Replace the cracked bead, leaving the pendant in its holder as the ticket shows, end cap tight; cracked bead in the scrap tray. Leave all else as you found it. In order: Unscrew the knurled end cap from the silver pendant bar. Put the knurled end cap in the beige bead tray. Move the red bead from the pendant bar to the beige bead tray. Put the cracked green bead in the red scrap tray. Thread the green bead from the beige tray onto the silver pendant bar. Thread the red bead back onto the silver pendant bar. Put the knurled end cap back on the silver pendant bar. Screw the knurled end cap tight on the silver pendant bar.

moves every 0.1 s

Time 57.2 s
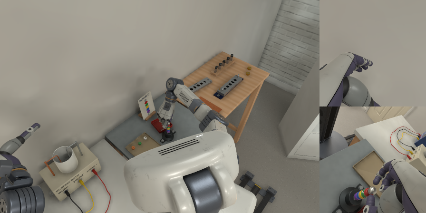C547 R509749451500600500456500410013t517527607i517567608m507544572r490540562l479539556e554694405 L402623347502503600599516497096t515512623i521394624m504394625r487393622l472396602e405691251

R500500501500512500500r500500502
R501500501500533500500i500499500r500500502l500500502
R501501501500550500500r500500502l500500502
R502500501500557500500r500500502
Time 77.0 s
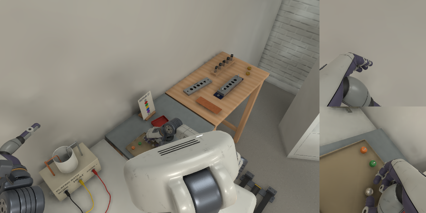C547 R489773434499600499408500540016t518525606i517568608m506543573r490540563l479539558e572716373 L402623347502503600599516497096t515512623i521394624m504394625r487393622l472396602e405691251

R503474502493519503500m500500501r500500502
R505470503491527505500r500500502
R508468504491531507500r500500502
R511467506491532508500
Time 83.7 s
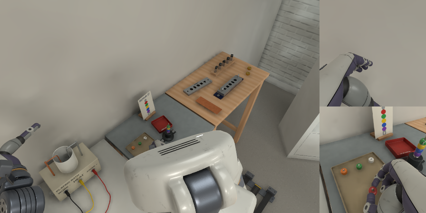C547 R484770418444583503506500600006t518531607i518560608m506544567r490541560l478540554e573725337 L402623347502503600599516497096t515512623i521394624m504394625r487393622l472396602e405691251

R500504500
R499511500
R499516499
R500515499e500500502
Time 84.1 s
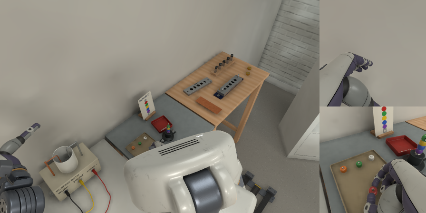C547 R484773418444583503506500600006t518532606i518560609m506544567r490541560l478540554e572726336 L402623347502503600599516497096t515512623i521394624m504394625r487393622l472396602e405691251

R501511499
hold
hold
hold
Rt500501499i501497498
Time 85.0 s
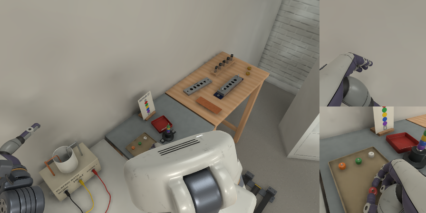C547 R484776418444583503506500600008t518530607i518562609m506544567r490541560l478540554e572726337 L402623347502503600599516497096t515512623i521394624m504394625r487393622l472396602e405691251

Ri499507499m500500503r500500502l500500502
Rt500498499m500499505r500499504l501498503
Rm500499505r500499505
R502496499m500500504r500499503l501499502
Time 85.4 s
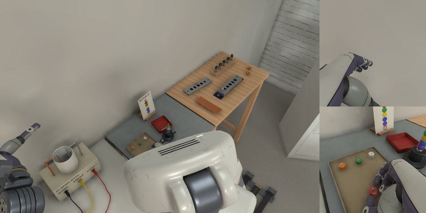C547 R484776418444583503506500600015t517526606i517568608m506543572r490540564l479539557e572726337 L402623347502503600599516497096t515512623i521394624m504394625r487393622l472396602e405691251

R507488499r500500502l500500502
R512477500
R515467503
R519460508501500500500
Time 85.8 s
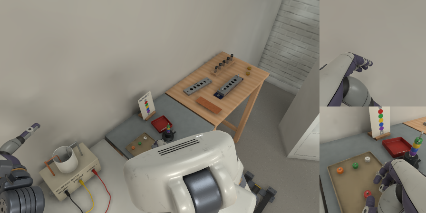C547 R488768418444583503506500600016t517526606i517569608m506544574r490540566l479539559e577723338 L402623347502503600599516497096t515512623i521394624m504394625r487393622l472396602e405691251

R523456515502500500500i500499500e528483515
R528458522502501500500e530480521
R531464530502501500500e529478524
R533472536502502500500e526477526
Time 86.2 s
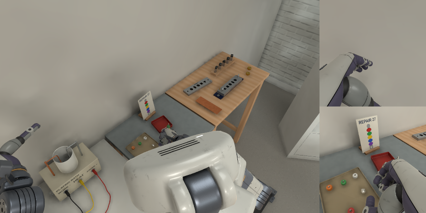C547 R499752426444583506507497600015t517526606i517568608m506544574r490540566l479539559e588716345 L402623347502503600599516497096t515512623i521394624m504394625r487393622l472396602e405691251

R533479541502501500500
R531487544502501500500
R528494544502501500500
R521501536502502500500
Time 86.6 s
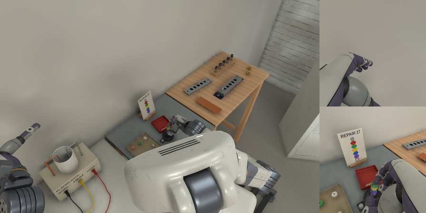C547 R511746443444583509508495600015t517526606i517568608m506544574r490540566l479539559e595707356 L402623347502503600599516497096t515512623i521394624m504394625r487393622l472396602e405691251

R512505526
R505506516
hold
hold
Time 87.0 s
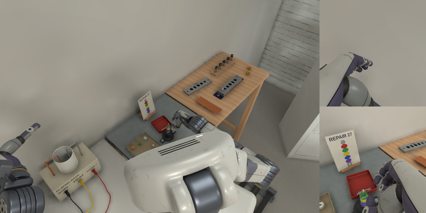C547 R514748451444582511509493599015t517526606i517568608m506544574r490540566l479539559e595706360 L402623347502503600599516497096t515512623i521394624m504394625r487393622l472396602e405691251

hold
R496506500
R492513501501500500500
R489518502
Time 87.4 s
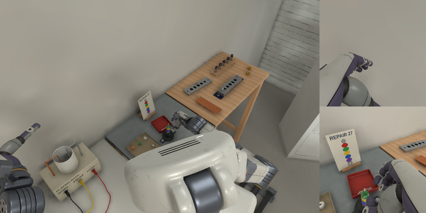C547 R513750451444582511509493599015t517526606i517568608m506544574r490540566l479539559e593707360 L402623347502503600599516497096t515512623i521394624m504394625r487393622l472396602e405691251

R489517502
R490514502
R492511501e491506501
R496507500e495503501
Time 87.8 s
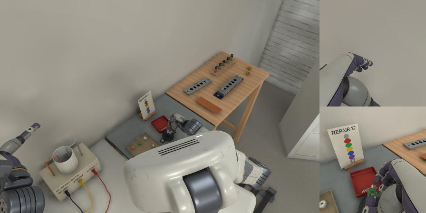C547 R509755452444582511509493599015t517526606i517568608m506544574r490540566l479539559e589711360 L401623347502503600599516497096t515512623i521394624m504394625r487393622l472396602e405691251

Re498501500
hold
hold
Rt500505500i501495500
hold
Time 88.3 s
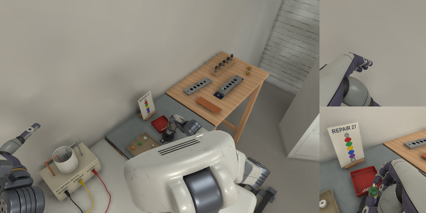C547 R509756452444582511509493599014t517527606i517567608m506544574r490540566l479539559e588711360 L402623347502503600599516497096t515512623i521394624m504394625r487393622l472396602e405691251

Ri500495500
Rt500502500i500495500
Ri500495500
Rt500498500i500499500
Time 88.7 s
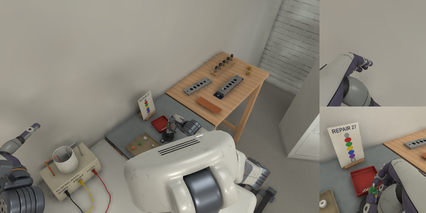C547 R508756452444582512509493599007t517530606i518561608m506544574r490540566l479539559e588711360 L402623347502503600599516497096t515512623i521394624m504394625r487393622l472396602e405691251

Rt500501499i500498499m500500499r500500499
Rt500502498i500498498m500500497r500500497l501501498
Rt501504498i501496498
Rm500500497r500500497l501500497
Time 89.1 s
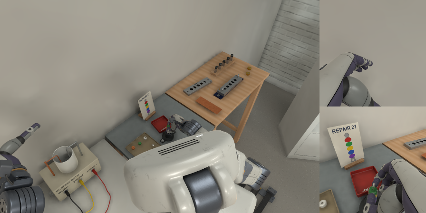C547 R509756452444582511509493599007t518531606i518561608m506544571r490540563l479539557e588711360 L402623347502503600599516497096t515512623i521394624m504394625r487393622l472396602e405691251

Rt500503499m500500497r500500497l500500498
Rm500500497l500500498
Rm500500497r500500497l500500498
hold
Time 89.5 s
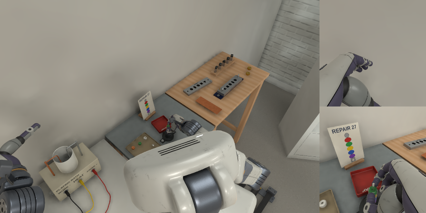C547 R509756452444582512509493599006t518531606i518561608m506544568r490540560l479539555e588711360 L402623347502503600599516497096t515512623i521394624m504394625r487393622l472396602e405691251

R500498500m500500497r500501498l500501498
R500495500
R500489500
R500482500m500501499r499501499l500501499
